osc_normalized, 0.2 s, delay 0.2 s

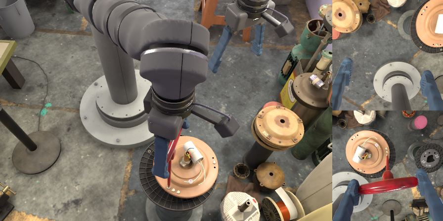R 658 -230 829, 1 -1 -100, 47 -88 1, 103. L 562 73 807, 0 0 -100, -23 -97 0, 124. Camera 833 -390 1316, -42 35 -83, 64 77 0

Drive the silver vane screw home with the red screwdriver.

[0.002, -0.008, -0.003, -0.004, 0.004, -0.523, -0.50, 0.000, 0.000, 0.000, 0.000, 0.000, 0.000, -1.00]
